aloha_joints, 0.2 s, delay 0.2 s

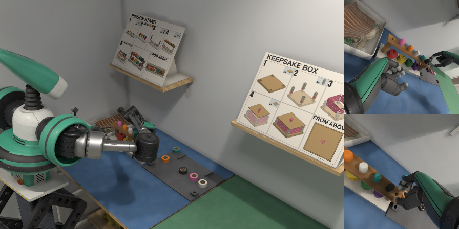R joints 83 44 -85 106 44 -73 71, 558 -119 133, 0 2 -100, 100 -7 0, 22, tips 15 28 124, 24 65 126, 7 66 125, -10 41 66, -21 39 59. L joints 0 13 5 108 73 -63 29, 460 106 90, -6 -97 -24, -96 -1 26, 22, tips 15 -28 124, 21 -66 126, 4 -66 125, -13 -66 122, -27 -68 109. Torso joints 243. Base. Camera -641 -1279 1165, 68 56 -47, 64 -77 1
[0.000, 0.227, 0.080, 1.886, 1.283, -1.105, 0.508, 0.23, 0.015, -0.028, 0.124, 0.021, -0.066, 0.126, 0.004, -0.066, 0.125, -0.013, -0.066, 0.122, -0.027, -0.068, 0.109, 1.442, 0.773, -1.479, 1.846, 0.773, -1.270, 1.245, 0.23, 0.015, 0.028, 0.124, 0.024, 0.065, 0.126, 0.007, 0.066, 0.125, -0.010, 0.041, 0.066, -0.021, 0.039, 0.059, 0.243, 0.000, 0.000, 0.000]

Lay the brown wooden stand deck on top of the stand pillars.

[0.000, 0.226, 0.080, 1.885, 1.283, -1.104, 0.507, 0.23, 0.015, -0.028, 0.124, 0.021, -0.065, 0.125, 0.004, -0.066, 0.125, -0.013, -0.066, 0.122, -0.027, -0.068, 0.109, 1.424, 0.769, -1.486, 1.836, 0.752, -1.254, 1.252, 0.24, 0.015, 0.028, 0.125, 0.024, 0.065, 0.126, 0.007, 0.066, 0.125, -0.010, 0.041, 0.066, -0.021, 0.039, 0.059, 0.242, 0.000, 0.000, 0.000]
